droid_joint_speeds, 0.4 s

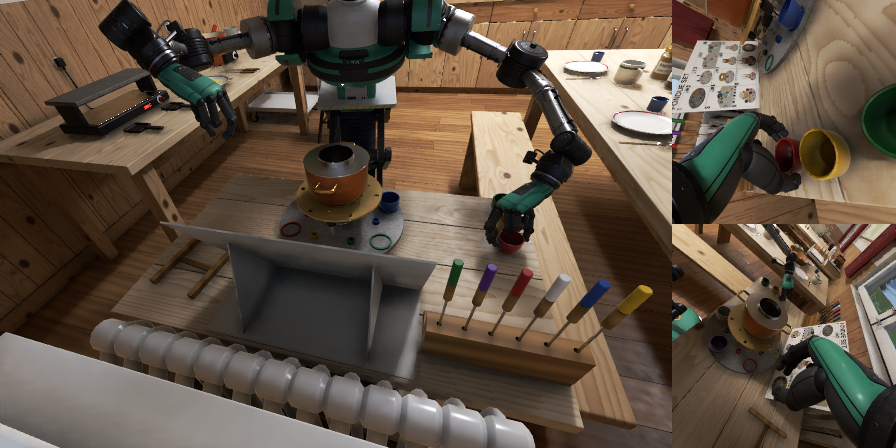R joints 98 53 -66 73 113 -91 -56, 576 -263 997, -1 -1 -100, 17 99 -1, 22, tips 15 28 124, 23 65 126, 6 65 125, -10 41 66, -22 39 59. L joints 66 59 -64 64 116 -54 -103, 620 382 733, 39 7 -92, -17 99 0, 61, tips 15 -10 125, 24 -86 126, 6 -86 125, -10 -41 65, -21 -39 59. Torso joints 177. Base. Camera 1156 61 1261, -73 -12 -67, -9 99 -7

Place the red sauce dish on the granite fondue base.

[0.00, 0.00, 0.00, 0.00, 0.00, 0.00, 0.00, 0.77, 0.000, 0.000, 0.000, 0.000, 0.000, 0.000, 0.000, 0.000, 0.000, 0.000, 0.000, 0.000, 0.000, 0.000, 0.000, 0.00, -0.01, 0.00, -0.02, 0.00, 0.00, -0.01, 0.44, -0.003, 0.022, 0.000, 0.001, 0.007, 0.000, 0.000, 0.009, 0.000, 0.000, 0.002, 0.007, 0.000, 0.000, 0.006, 0.000, 0.000, 0.000, 0.000]
